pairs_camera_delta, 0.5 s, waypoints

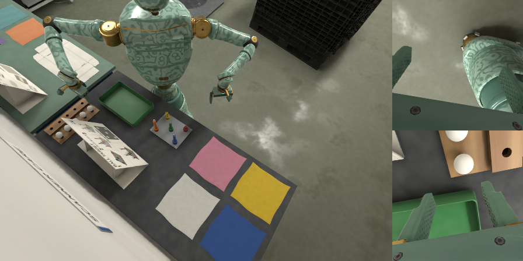R -668 -193 1294, -2 46 89, -82 -51 24, 59. L 154 -194 1391, -4 47 88, -99 13 -11, 110. Base. Camera 1227, 4 -47 -88

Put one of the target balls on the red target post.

R: position x=-17 y=+40 z=+80 rotation rx=+0.1 ry=+0.1 rz=+1.8 | L: position x=+0 y=+0 z=+0 | base forward=+0 left=+0 turn_left=+0.0
